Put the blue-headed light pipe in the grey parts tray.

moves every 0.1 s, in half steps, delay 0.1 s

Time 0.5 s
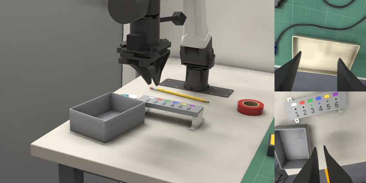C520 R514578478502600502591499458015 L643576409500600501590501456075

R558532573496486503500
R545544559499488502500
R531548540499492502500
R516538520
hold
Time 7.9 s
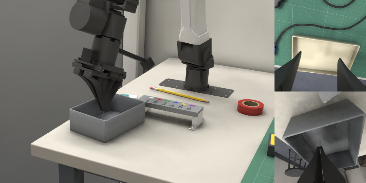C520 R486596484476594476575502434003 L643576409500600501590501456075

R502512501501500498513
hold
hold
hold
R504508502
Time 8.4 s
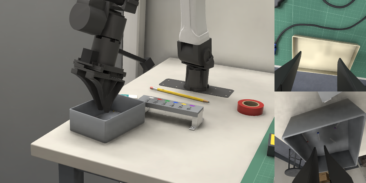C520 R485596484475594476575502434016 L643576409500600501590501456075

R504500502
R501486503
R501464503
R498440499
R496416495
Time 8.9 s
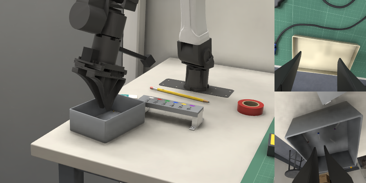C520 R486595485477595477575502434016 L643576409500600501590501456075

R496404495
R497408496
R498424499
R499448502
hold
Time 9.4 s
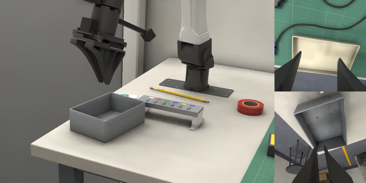C520 R486579484477594477575502434016 L643576409500600501590501456075

hold
R498486499
hold
hold
hold
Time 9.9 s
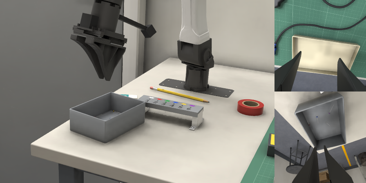C520 R486578485477595477575502434016 L643576409500600501590501456075

hold
hold
hold
hold
hold
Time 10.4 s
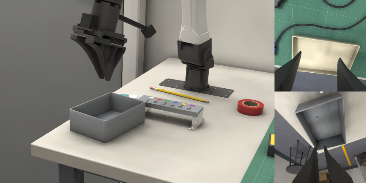C520 R486578485477595477575502434016 L643576409500600501590501456075

done
